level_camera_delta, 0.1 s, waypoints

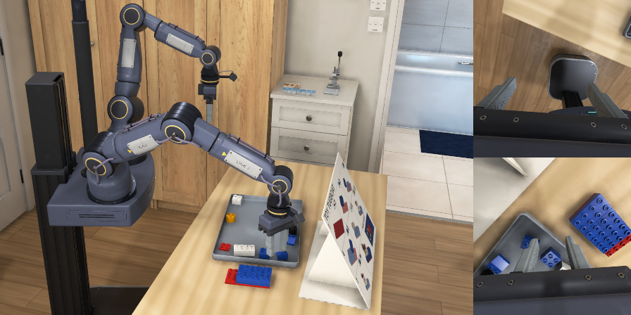R 139 911 1348, 0 100 0, -78 0 -63, 41. L -84 729 1984, 0 100 0, 2 0 -100, 110. Camera 1798, 1 42 91, 100 -2 0

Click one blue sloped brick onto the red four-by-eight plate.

R508501517500519500500 L500500501500499500500
